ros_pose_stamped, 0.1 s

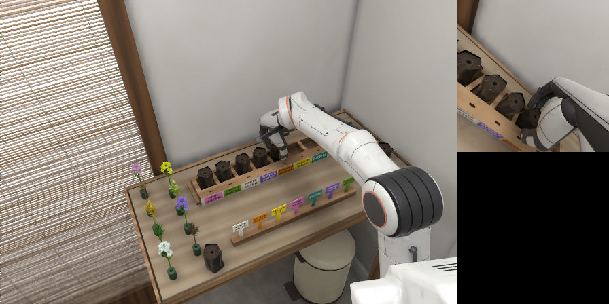R 735 -31 75, 1 -17 -99, 100 7 -1, 53, tips 22 28 177, 34 103 178, 9 102 178, -14 60 81, -31 59 74. Base. Camera -80 356 918, 70 -19 -68, -33 -94 -8
pose: {position: {x: 0.7348, y: -0.0314, z: 0.0750}, orientation: {x: 0.679, y: 0.729, z: -0.060, w: 0.060}}
gripper: {position: 0.0532}
thumb: {thumb_x: 0.0223, thumb_y: 0.0281, thumb_z: 0.1768}
index: {index_x: 0.0339, index_y: 0.1031, index_z: 0.1782}
middle: {middle_x: 0.0088, middle_y: 0.1022, middle_z: 0.1782}
ring: {ring_x: -0.0141, ring_y: 0.0603, ring_z: 0.0812}
little: {little_x: -0.0314, little_y: 0.0588, little_z: 0.0737}
base: {forward: 0.0000, left: 0.0000, turn_left: 0.000}

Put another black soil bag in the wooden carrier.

pose: {position: {x: 0.7348, y: -0.0314, z: 0.0753}, orientation: {x: 0.679, y: 0.729, z: -0.060, w: 0.060}}
gripper: {position: 0.0552}
thumb: {thumb_x: 0.0215, thumb_y: 0.0279, thumb_z: 0.1768}
index: {index_x: 0.0339, index_y: 0.1047, index_z: 0.1782}
middle: {middle_x: 0.0088, middle_y: 0.1042, middle_z: 0.1781}
ring: {ring_x: -0.0142, ring_y: 0.0604, ring_z: 0.0856}
little: {little_x: -0.0304, little_y: 0.0570, little_z: 0.0792}
base: {forward: 0.0000, left: 0.0001, turn_left: 0.000}
